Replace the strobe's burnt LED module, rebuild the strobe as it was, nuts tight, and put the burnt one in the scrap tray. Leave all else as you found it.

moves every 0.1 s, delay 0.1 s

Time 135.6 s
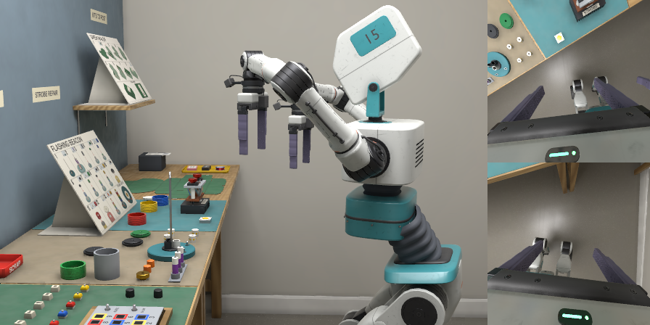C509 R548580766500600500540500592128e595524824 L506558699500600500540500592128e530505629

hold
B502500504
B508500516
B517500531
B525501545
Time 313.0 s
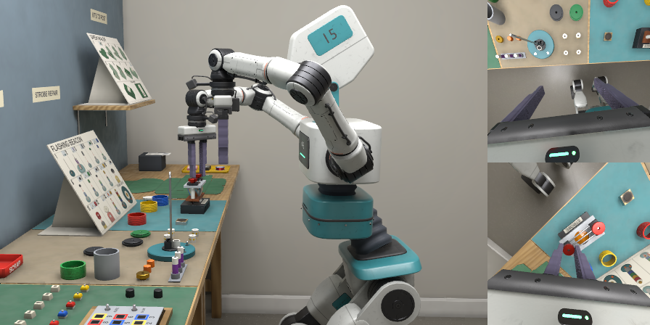C509 R459588761500600500418500442028e513522813 L485558656500600500495500600128e538505604

hold
R499505501500514500500
R499505501500525500500
R499505501500519500500
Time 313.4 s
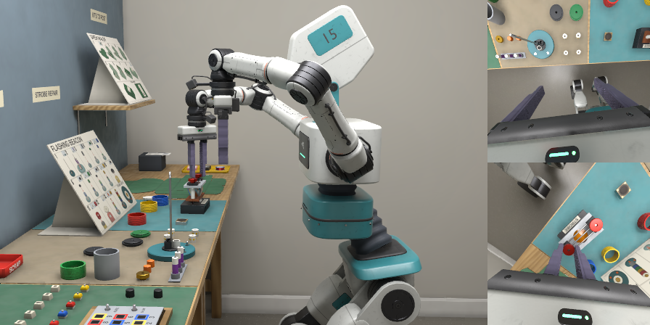C509 R459588761500600500409500458028e514522813 L485558656500600500495500600128e538505604

hold
hold
R499505501500514500500
R499505501500525500500
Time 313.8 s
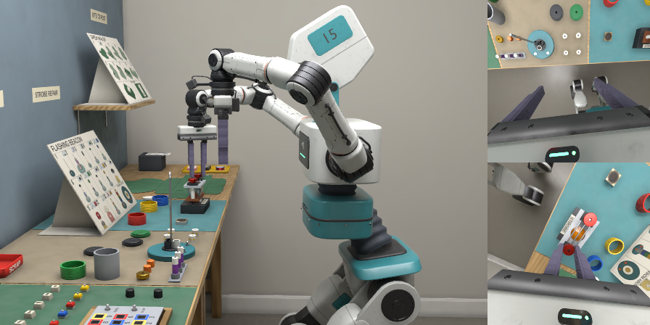C509 R459588761500600500405500470028e514521813 L485558656500600500495500600128e538505604

R499505501500519500500
hold
hold
R500505501501501500513
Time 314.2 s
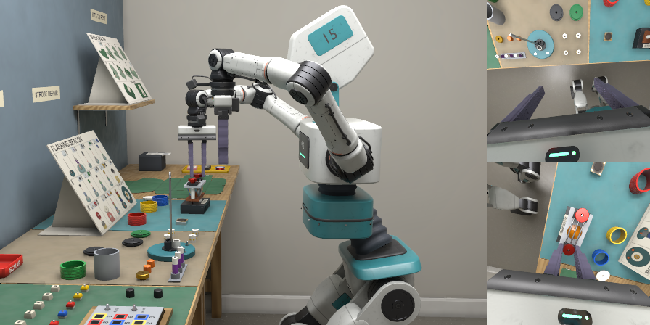C509 R459589761500600500400500491028e514521812 L485558656500600500495500600128e538505604

hold
hold
hold
hold
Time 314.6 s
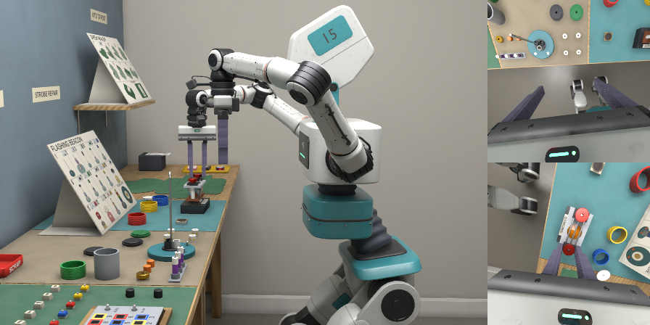C509 R459589761500600501400500492041e514521812 L485558656500600500495500600128e538505604

hold
R499498499
R499489499
R500481499
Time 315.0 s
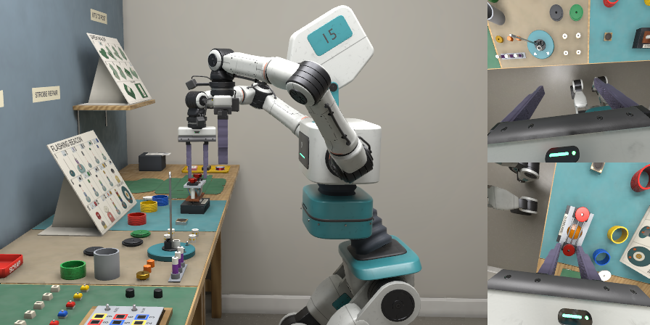C509 R459590761500600501400500492041e514521812 L485558656500600500495500600128e538505604

R500480497500498500500
R499484495500494500500e501492493
R499489493500483500500
R499494491500470500500
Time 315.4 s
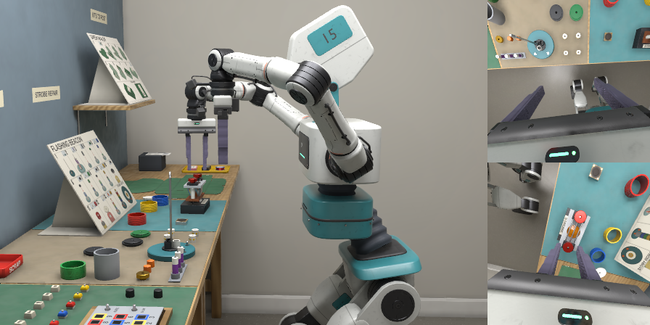C509 R458582760500600500401500488041e514518810 L485558656500600500495500600128e538505604

R498498488500458499500
R498500484500450500500
R498501482500447500500
R498501482500446500500e490505490
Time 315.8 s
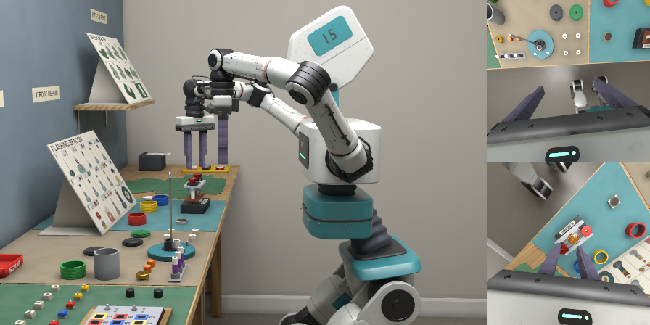C509 R458580755500600500425500434041e511520807 L485558656500600500495500600128e538505604

R498501481499446500500e490504489
R498501481500446500500e490506489
R498501482500448500500e489507488
R498501483500451500500e491506489
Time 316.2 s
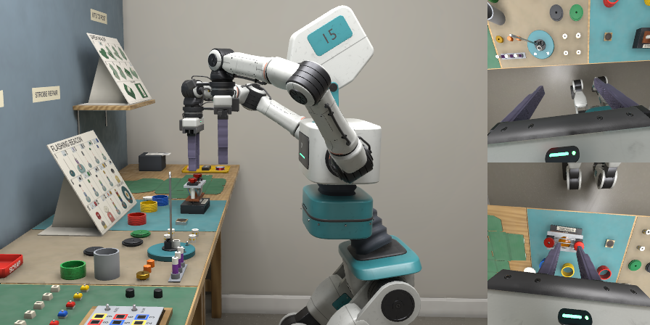C509 R457580746500600500498500400041e506522802 L485558656500600500495500600128e538505604

R498501486499462500500
R499501491499474500500
R500501496500486500500
hold
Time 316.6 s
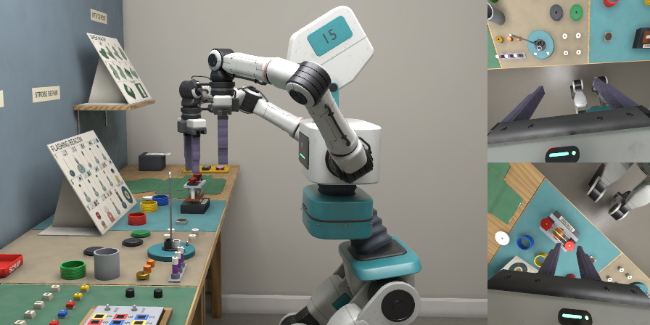C509 R456581740500600500554500416041e503524798 L485558656500600500495500600128e538505604

hold
hold
R500508500
R500516500
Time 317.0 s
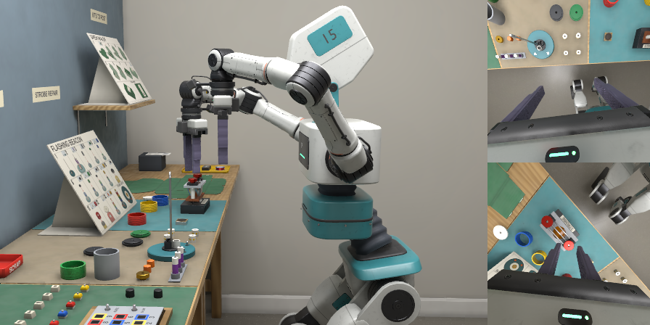C509 R456581740500600500557500418041e503525798 L485558656500600500495500600128e538505604

R500518500
R500515500
R501509500
hold
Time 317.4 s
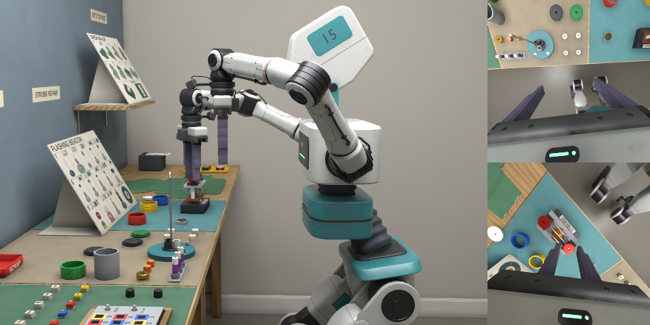C509 R456588740500600500557500418041e502527799 L485558656500600500495500600128e538505604

hold
R500500500500500500460
hold
hold
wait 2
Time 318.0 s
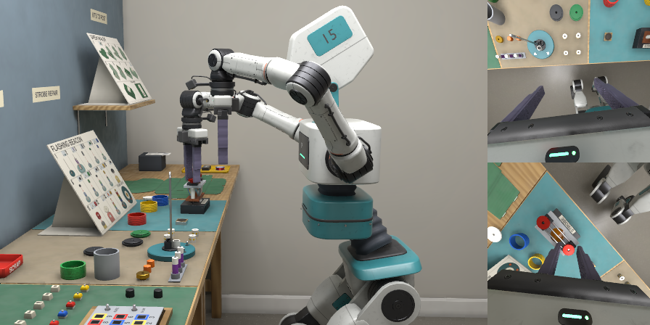C509 R457588740500600500557500418037e502528800 L485558656500600500495500600128e538505604

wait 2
R500502500
R500504500500502500500
R500505500500510500500
R500505500500519500500
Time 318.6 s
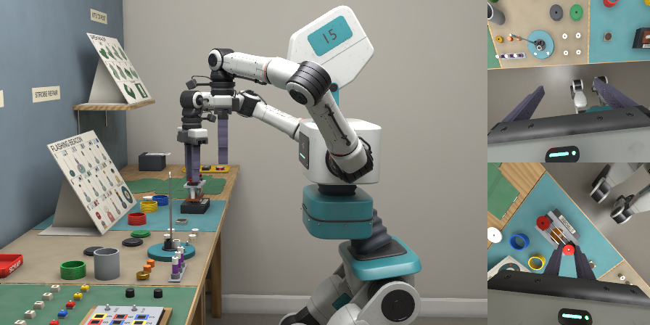C509 R457588740500600500555500416029e502528800 L485558656500600500495500600128e538505604

R500505500500523500500
R500505500500522500500
R500505500500514500500
R500505500500506500500
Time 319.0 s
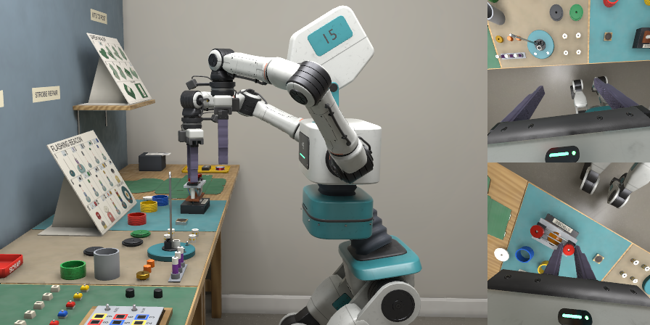C509 R457588740500600500528500404029e502527800 L485558656500600500495500600128e538505604

hold
hold
R500505500500515499500e501496499
R500505500500526499500
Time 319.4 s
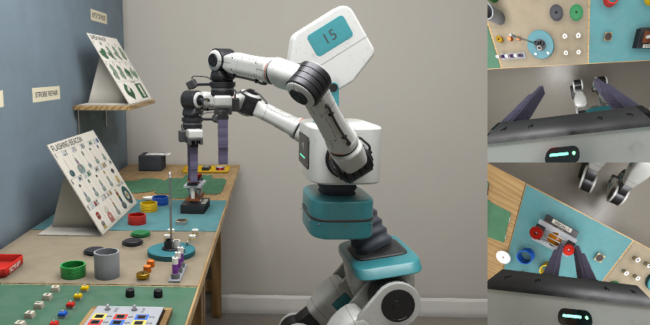C509 R457588740499600500518500402029e503526799 L485558656500600500495500600128e538505604

R500505500500519500500
hold
hold
R500504500500515499500
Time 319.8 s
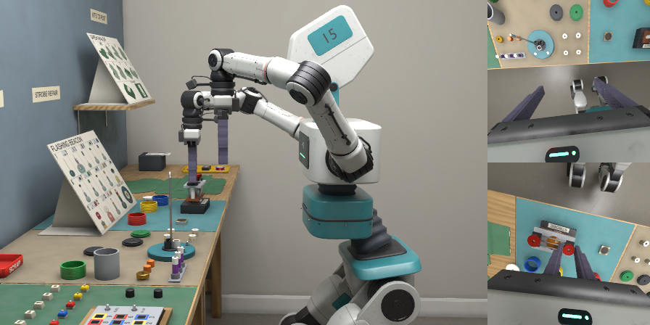C509 R457589740499600500502500400029e503525799 L485558656500600500495500600128e538505604

R500504500500526499500
R500504500500519500500
hold
hold
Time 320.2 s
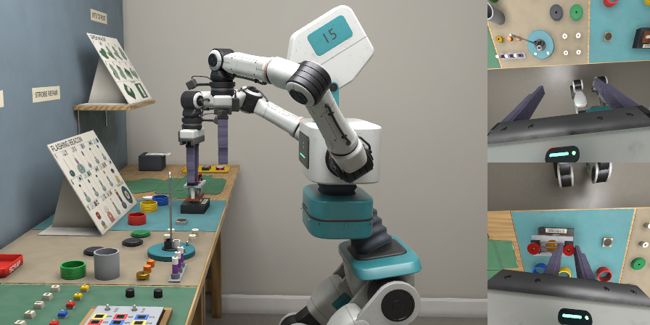C509 R457589740499600500479500402028e503524799 L485558656500600500495500600128e538505604

R500503500500502499500 L492496493498497505500
L482490486496493510500
L473484478494488516500
L466480471491485520500
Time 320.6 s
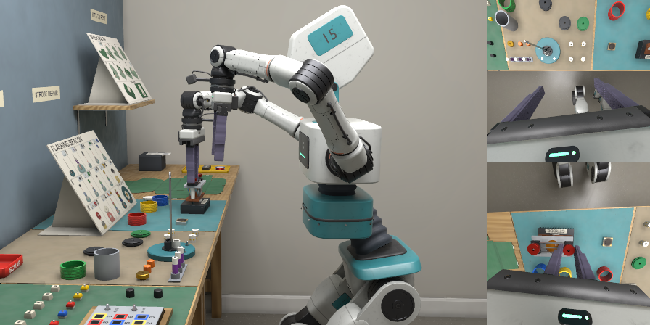C509 R457589740499600500478500403028e503524799 L478554650486599494484504599128e541503603

L463477467490484523500e508497499
L461476466490483524500e505499499
L461475465490482524500e500501499
L462474466490483524500e498500501
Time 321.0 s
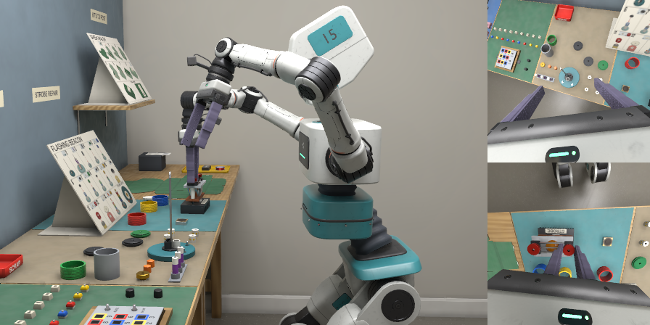C509 R457589740499600500477500403028e503524799 L464545637461588475460508591128e543502603

L464474467490484524500e498498504
L467475469491485522500e493501503
L474481476493488517500e491503503
L482488484495491512500
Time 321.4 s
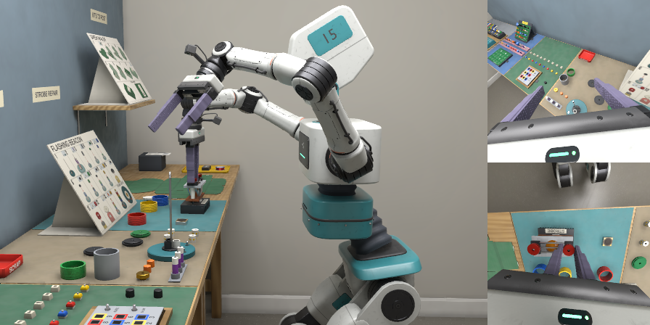C509 R457589740499600500477500403028e503524799 L449533623443567452437502578128e541503604

L491493492497496507500
hold
L500500499499500500500
hold
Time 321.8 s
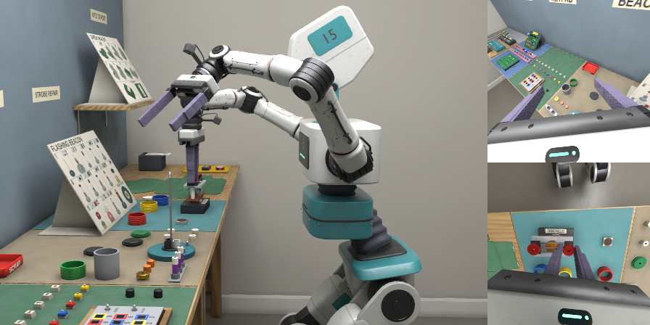C509 R457589740499600500477500403028e503524799 L446531619441560447433499574128e540503605

hold
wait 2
R500503500500500500513
hold
hold
